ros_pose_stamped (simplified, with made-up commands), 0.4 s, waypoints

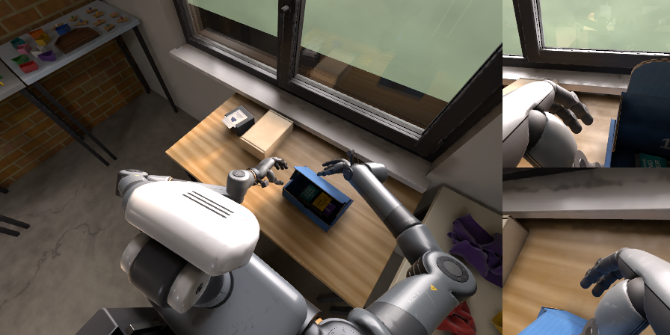R 612 30 831, -41 70 -59, 86 7 -51, 64, tips 18 6 124, 27 87 125, 6 87 125, -16 88 121. L 471 145 871, 39 -51 -76, -89 -43 -16, 49, tips 16 -14 124, 27 -80 124, 6 -80 124, -16 -80 121. Base. Camera 86 -89 1672, 36 38 -85, 63 -77 -7
right_pose: {position: {x: 0.6120, y: 0.0299, z: 0.8306}, orientation: {x: -0.677, y: -0.581, z: -0.080, w: 0.445}}
right_gripper: {position: 0.0643}
right_thumb: {thumb_x: 0.0180, thumb_y: 0.0063, thumb_z: 0.1239}
right_index: {index_x: 0.0272, index_y: 0.0869, index_z: 0.1251}
right_middle: {middle_x: 0.0056, middle_y: 0.0873, middle_z: 0.1247}
right_ring: {ring_x: -0.0162, ring_y: 0.0875, ring_z: 0.1209}
left_pose: {position: {x: 0.4710, y: 0.1448, z: 0.8709}, orientation: {x: 0.782, y: -0.521, z: 0.325, w: 0.112}}
left_gripper: {position: 0.0491}
left_thumb: {thumb_x: 0.0165, thumb_y: -0.0141, thumb_z: 0.1235}
left_index: {index_x: 0.0265, index_y: -0.0796, index_z: 0.1244}
left_middle: {middle_x: 0.0056, middle_y: -0.0798, middle_z: 0.1243}
left_ring: {ring_x: -0.0156, ring_y: -0.0803, ring_z: 0.1205}
base: {forward: 0.0000, left: 0.0000, turn_left: 0.000}

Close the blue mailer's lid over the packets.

right_pose: {position: {x: 0.6035, y: 0.0307, z: 0.8224}, orientation: {x: -0.664, y: -0.634, z: -0.122, w: 0.377}}
right_gripper: {position: 0.0639}
right_thumb: {thumb_x: 0.0157, thumb_y: 0.0063, thumb_z: 0.1239}
right_index: {index_x: 0.0273, index_y: 0.0873, index_z: 0.1251}
right_middle: {middle_x: 0.0056, middle_y: 0.0873, middle_z: 0.1249}
right_ring: {ring_x: -0.0163, ring_y: 0.0873, ring_z: 0.1209}
left_pose: {position: {x: 0.4704, y: 0.1605, z: 0.8897}, orientation: {x: 0.669, y: -0.698, z: 0.241, w: 0.086}}
left_gripper: {position: 0.0496}
left_thumb: {thumb_x: 0.0166, thumb_y: -0.0137, thumb_z: 0.1235}
left_index: {index_x: 0.0268, index_y: -0.0798, index_z: 0.1244}
left_middle: {middle_x: 0.0056, middle_y: -0.0799, middle_z: 0.1243}
left_ring: {ring_x: -0.0159, ring_y: -0.0805, ring_z: 0.1206}
